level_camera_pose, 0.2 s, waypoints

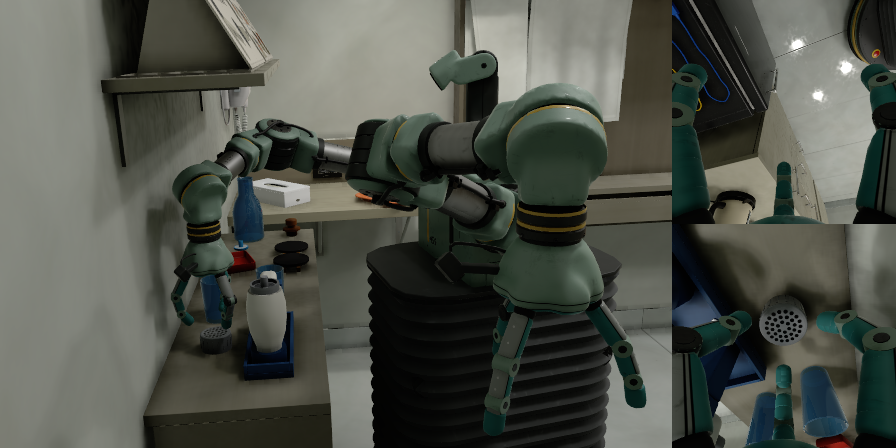R -249 477 1102, 0 100 1, -69 0 72, 69, tips 0 -42 147, 36 22 146, -37 21 146. L 186 323 551, 0 100 0, -24 0 97, 142, tips 0 82 147, 71 -41 147, -71 -41 147. Base. Camera 545, -1 27 96, 100 4 0
R438619525500600501431500572069t500500500i500500500m500500500 L546581388500600500476500597142t500500500i500500500m500500500 B500500500

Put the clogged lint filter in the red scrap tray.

R440609525500600501431500572070i501501500m499500500
